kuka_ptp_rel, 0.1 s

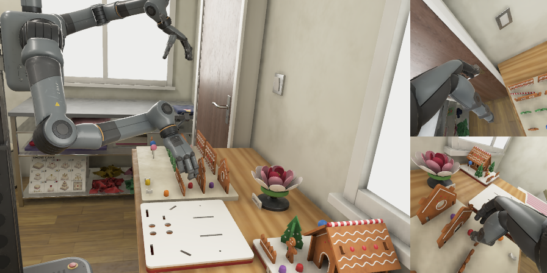R joints -4 37 -19 110 -6 -95 118, 481 -404 77, 28 1 -96, 0 -100 -1, 30, tips 17 24 124, 26 70 125, 6 70 124, -13 40 66. L joints 98 54 -70 88 -104 80 -124, 606 36 428, 0 0 -100, -100 0 0, 96, tips 17 13 122, 29 -106 123, 6 -107 125, -18 -107 121. Torso joints 770. Base. Camera 28 -1312 513, 46 84 -29, 88 -46 8

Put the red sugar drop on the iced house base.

R: PTP_REL {A1 0.21, A2 -0.25, A3 -0.65, A4 -1.61, A5 -0.29, A6 1.28, A7 0.67}
R: GRIP(30.0)
L: PTP_REL {A1 0.01, A2 0.03, A3 0.01, A4 0.08, A5 0.00, A6 0.02, A7 0.04}
